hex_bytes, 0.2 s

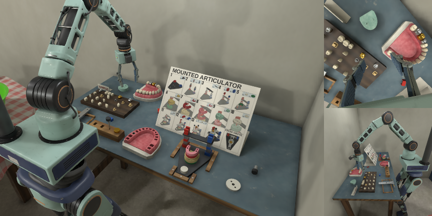R -179 627 1198, 4 100 2, 88 -5 47, 76. Base. Camera 1586, 1 56 83, 100 -1 0

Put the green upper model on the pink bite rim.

A318098CA82680C701729800800800
